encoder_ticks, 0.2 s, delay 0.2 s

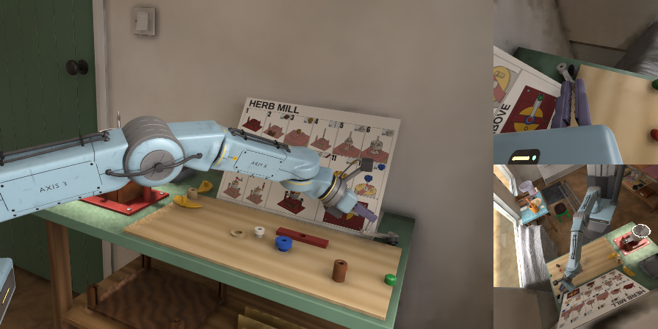R joints -6 71 13 38 -85 38 -117, 924 65 75, 83 -28 -49, -29 -96 6, 7. Torso joints 361. Base. Camera 410 -625 429, 29 91 -30, 96 -28 7
1983,2852,2200,2479,1076,2475,713,7,361,0,0,2048

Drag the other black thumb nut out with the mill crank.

1983,2853,2204,2470,1084,2490,690,0,361,0,0,2048
